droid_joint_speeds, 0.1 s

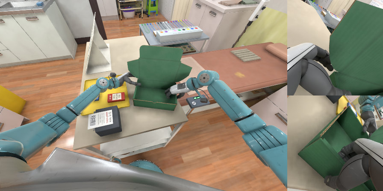R joints 53 22 -47 77 70 -70 -62, 540 -88 33, 18 -2 -98, -2 100 -2, 30, tips 15 32 124, 21 77 125, 4 76 126. L joints 31 29 -29 77 93 -30 26, 597 139 72, 13 -96 -27, -97 -18 18, 60, tips 16 -9 125, 21 -84 126, 4 -84 125. Torso joints 288. Base. Head 12 54. Camera 146 15 554, 57 12 -81, 21 -98 0

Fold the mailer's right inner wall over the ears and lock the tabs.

[0.00, 0.02, 0.02, 0.03, 0.02, -0.01, 0.00, 0.71, 0.000, 0.011, 0.000, 0.012, 0.008, 0.001, 0.000, 0.000, 0.000, 0.00, 0.00, 0.00, 0.00, 0.01, 0.00, -0.01, 0.53, 0.000, 0.000, 0.000, 0.000, 0.000, 0.000, 0.000, 0.000, 0.000, 0.000, 0.000, 0.000, 0.00, 0.00, 0.00]
